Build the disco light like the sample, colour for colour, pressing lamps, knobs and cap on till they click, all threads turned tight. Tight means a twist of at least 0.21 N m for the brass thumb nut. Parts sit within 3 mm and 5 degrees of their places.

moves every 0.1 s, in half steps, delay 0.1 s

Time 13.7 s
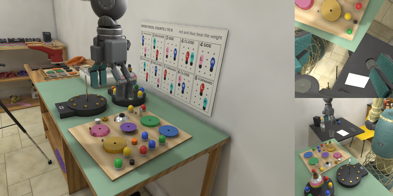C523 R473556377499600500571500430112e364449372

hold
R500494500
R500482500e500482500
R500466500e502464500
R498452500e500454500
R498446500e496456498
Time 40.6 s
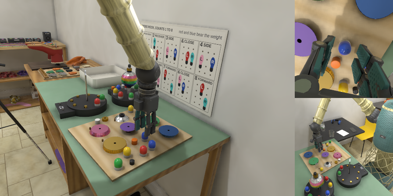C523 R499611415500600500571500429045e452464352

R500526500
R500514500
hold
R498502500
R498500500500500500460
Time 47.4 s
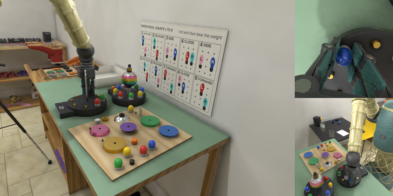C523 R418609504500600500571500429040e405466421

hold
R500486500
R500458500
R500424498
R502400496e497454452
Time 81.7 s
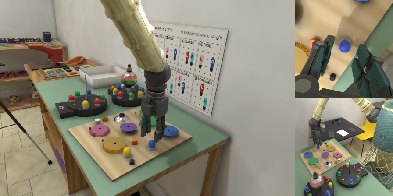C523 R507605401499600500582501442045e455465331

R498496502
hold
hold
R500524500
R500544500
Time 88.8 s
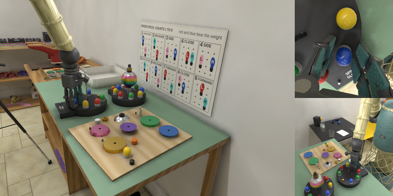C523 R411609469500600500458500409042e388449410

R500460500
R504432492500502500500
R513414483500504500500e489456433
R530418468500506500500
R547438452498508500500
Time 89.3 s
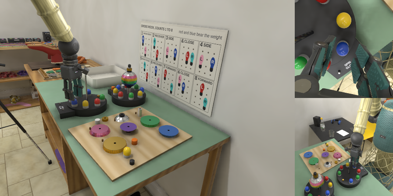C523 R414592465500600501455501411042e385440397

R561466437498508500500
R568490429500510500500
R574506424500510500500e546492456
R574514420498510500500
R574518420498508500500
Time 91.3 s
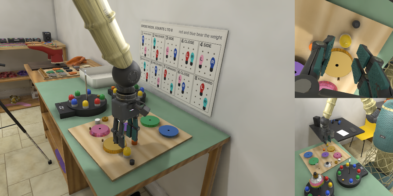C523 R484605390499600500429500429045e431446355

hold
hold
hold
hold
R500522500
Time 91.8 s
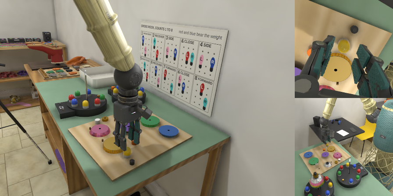C523 R484605389500600500429500429045e431446355

R500542498
R500550500
R500540500
R498526500
R498514500
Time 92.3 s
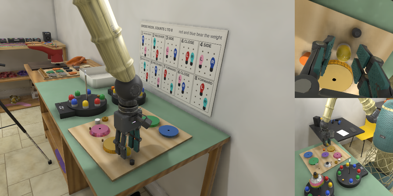C523 R485615389500600500429500429045e437451360

hold
hold
R500500502500500500460
R500500502500500500460
R500500500500500500460
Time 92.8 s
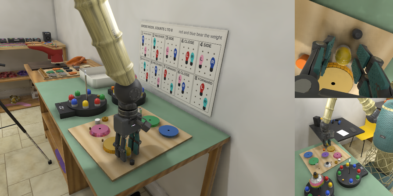C523 R485617389500600500429500429033e438452360

R498498500500500500474
R498494500
R498472504
R495448510e467470480
R487430525e453462484
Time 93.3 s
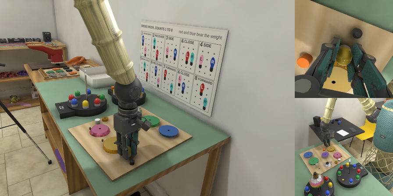C523 R484613390500600500429500429025e434449358

R478426545
R468440568
R464460584
R459478592
R455488596e471498551
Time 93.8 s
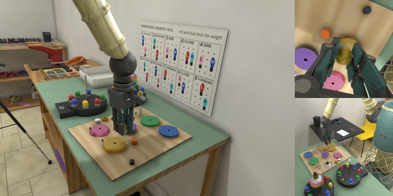C523 R476597408500600499429500429025e421442367

R455492598
R455490598
R455490598
R455492598
R455494598e473508551
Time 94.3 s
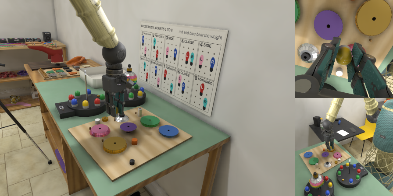C523 R466595432500600499429499429025e412443383

R455492596
R457492596
R455492598502500500500
R455492598
R455490598
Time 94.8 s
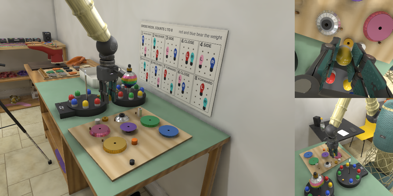C523 R454593458500600499429500429025e402446398

R457492596e474518547
R457494596e478520545
R457496596
R457500594
R459518586
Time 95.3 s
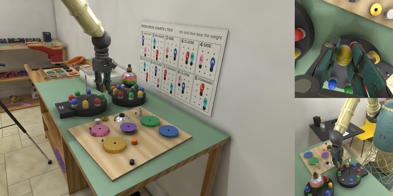C523 R443592484500600499429500429025e394453412

R466536572e504540546
R477542549e525534527
R489534527e523524515
R495516512e512512507
R498504502
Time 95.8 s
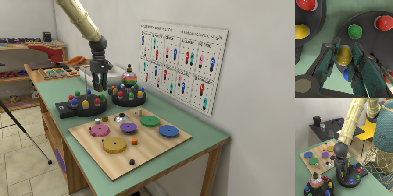C523 R436600498500600500429500429025e397460420

hold
R500500498
R498502500
R492512506
R487522509
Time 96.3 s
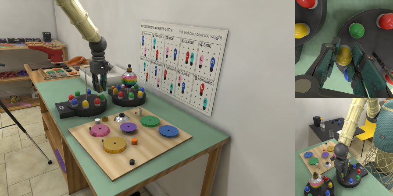C523 R436601499500600500429500429025e396461421

R487524511e503514512
R487520509e512512507
R492516506e518510503
R496516502e520508501
R500516500e514508503
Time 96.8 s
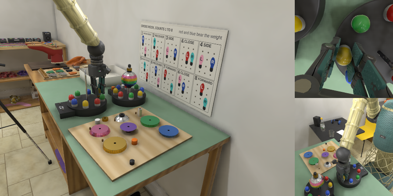C523 R433606501500600500429500429025e399464423

R502516500
R500516500
R500516500
R500520500
R500526500
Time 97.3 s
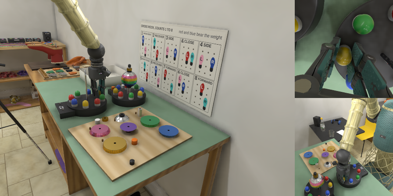C523 R433609501500600500429500429025e400466424

hold
R500524500
hold
hold
R500508500
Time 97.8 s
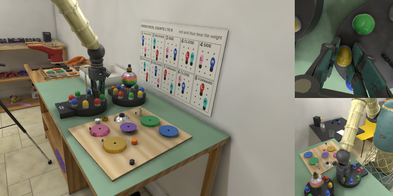C523 R433610501500600500429500429025e401466424

R500498500
R500496500
hold
R500494500
hold
R500494500500500500517
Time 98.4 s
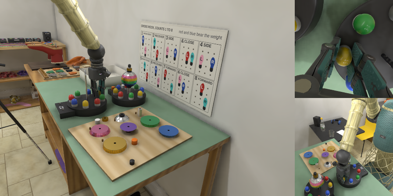C523 R433610501500600500429500429024e400466424

hold
R500496498
hold
R500498500
R502474496
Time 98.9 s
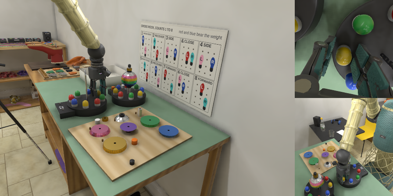C523 R433608501500600500429500429042e400465423

R505448488
R518434469500492500500
R531438450500482500500
R546458430500474500500e546460428
R555482415500470500500e560470425
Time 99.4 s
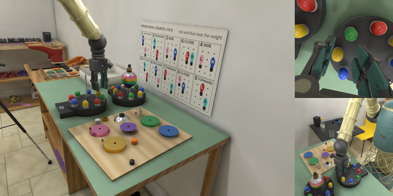C523 R441594488500600500440501420042e403455410

R559502407500468500500e564480427
R557512407498466500500e564488431
R557514407498466500500
R559514407498466500500
R559514405498466500500
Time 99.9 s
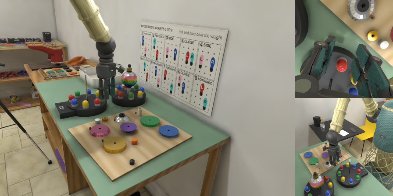C523 R456597463500600500468500405042e421452391

R559514405500466500500
R559514407500468500500e558504421
R559514407498468500500e556506419
R559514405498466498500e552508417
R557514405500466498500e549510414
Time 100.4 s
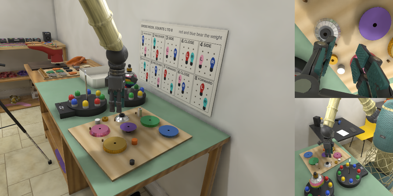C523 R470601440500600500496500400042e436453368

R557514405500468500500e547512414
R559514407498468500500e545516414
R559514407498466498500e543520412
R555512409498468498500e537522412
R542508430498476500500
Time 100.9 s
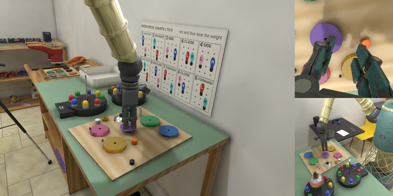C523 R486605414500600501527501404042e448458343

R528506455498484500500
R515502481
R504500494500498498500
hold
hold
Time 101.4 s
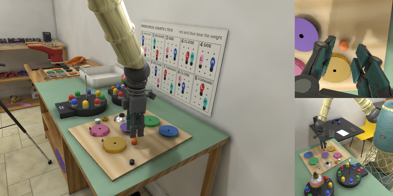C523 R490606408500600501534500406042e450459337

R500522502
R500544500
R500550500
R500540500
R498526500
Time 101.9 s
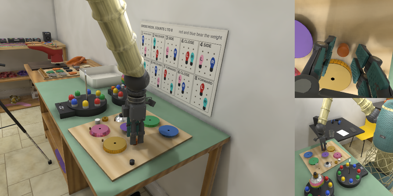C523 R490616408500600500534500406042e453463343

R498514500
R500506500
R500502500
hold
R498500500498500500460
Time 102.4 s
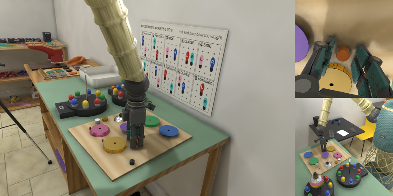C523 R490617408500600500534500406042e454464344

R498500500498500500460e504504496
R498500502500500500460e504504492
R500500500e502502496
R500496500
R498482502
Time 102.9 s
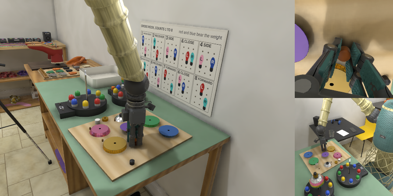C523 R490617408500600500534500406020e454464343

R492464504
R478444509500498500500
R461432518
R439436527500496500500e456458492
R422448534500494500500e458462504
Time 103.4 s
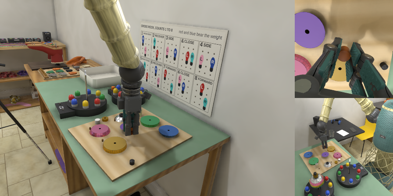C523 R482603412501600500535500407020e446455340

R408466539500492502500e457466522
R400478545500492502500e458468534
R395488547500492502500e460472542
R393490547500492502500e460474546
R393492547500492502500e457478548
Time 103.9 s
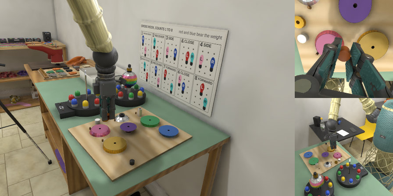C523 R456597423500600500542500409020e433446351

R393492547500492502500e457480548
R393494547502492500500e457482548
R393494548502492500500
R397494551500492502500
R401492559500492502500
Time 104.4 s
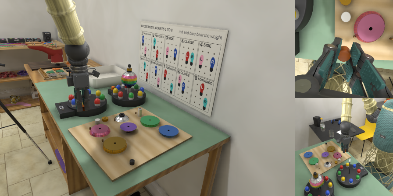C523 R428595436501600499549499413020e420441366

R406494567502492502500e465500554
R414498574502494502500
R426510576502494502500
R440522577502492502500
R457534564502492502500
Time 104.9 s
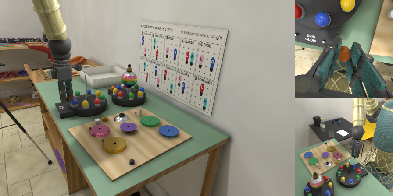C523 R406598456501600499555499417020e410442384

R472538547502494502500e501530558
R484530529
R493518514
hold
R500500502
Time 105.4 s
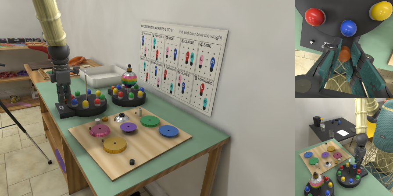C523 R403604462500600500557500418020e409447394

hold
hold
R492512496
R488522491
R489524489
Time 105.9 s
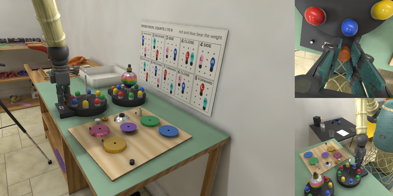C523 R401606461500600500557500418020e408447395

R490520491
R492514494
R496512498
R500510500
R500512500
